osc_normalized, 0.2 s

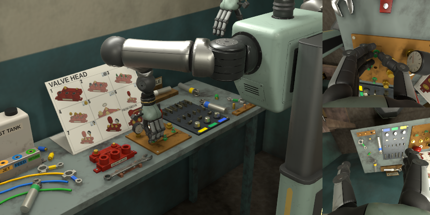R 476 -241 396, 0 0 -100, 0 100 0, 126, tips 0 -75 145, 23 74 147, 0 74 147, -23 74 147. L 475 208 32, -12 0 -99, 99 4 -12, 8, tips 0 12 144, 23 -10 146, 0 -13 147, -23 -10 146. Base. Camera -693 1105 873, 70 -57 -43, -64 -77 -3

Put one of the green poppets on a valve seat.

[0.000, 0.000, 0.000, 0.000, 0.000, 0.000, -1.00, 0.000, 0.000, 0.000, 0.000, 0.000, 0.000, 0.000, 0.000, 0.000, 0.000, 0.000, 0.000, 0.000, 0.000, 0.000, 0.000, 0.000, 0.000, 1.00, 0.000, -0.008, -0.005, 0.000, 0.007, -0.004, 0.000, 0.009, -0.001, 0.000, 0.009, -0.004, 0.000, 0.000, 0.000]
